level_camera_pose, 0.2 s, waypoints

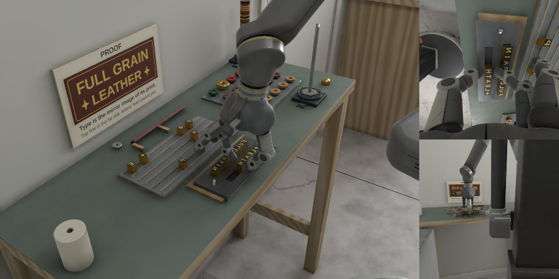R 54 585 765, -11 99 7, -81 -13 57, 20, tips 0 -24 176, 30 96 176, 0 20 178, -30 94 177. Base. Camera 631, -2 57 82, 100 3 0
R514646441489599507419487557020t500500500i500500500m500500500r500500500 B500500500

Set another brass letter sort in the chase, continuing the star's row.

R514643441489599508419486557023i500504498m500502500r500504498
